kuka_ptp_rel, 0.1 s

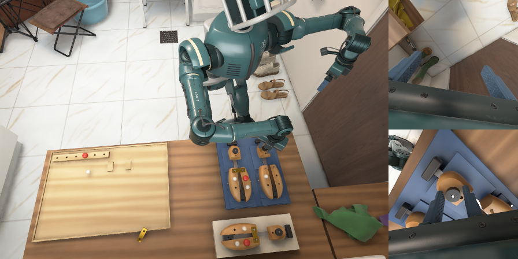R joints 88 21 -94 96 -92 86 -47, 441 -37 831, 0 0 -100, 84 54 0, 34. L joints 108 79 -84 127 -72 107 -107, 317 322 981, -1 0 -100, -39 92 0, 110. Torso joints 297. Base. Camera 653 -509 1756, -41 21 -89, 43 90 2

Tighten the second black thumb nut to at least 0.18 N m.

R: PTP_REL {A1 -0.04, A2 0.08, A3 0.14, A4 -0.16, A5 0.35, A6 0.03, A7 -12.38}
